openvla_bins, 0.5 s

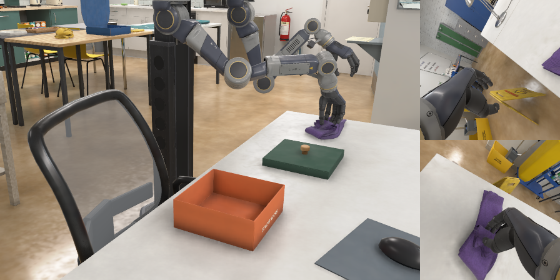R 426 -68 1578, -16 97 19, 68 -3 73, 16, tips 16 31 124, 21 62 127, 4 63 126, -14 64 123, -30 65 111. L 562 -280 1774, 28 83 48, -80 -8 60, 46, tips 15 -17 124, 21 -77 126, 4 -77 125, -13 -78 122, -28 -80 109. Base. Camera 504, 2 -94 -34

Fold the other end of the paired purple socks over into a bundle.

123 122 120 139 132 116 122 128 125 128 128 132 127 128 133 128 129 131 127 129 132 127 128 128 128 128 128 128 121 128 128 128 128 128 128 128 128 128 128 128 128 128 128 128 128 128 128
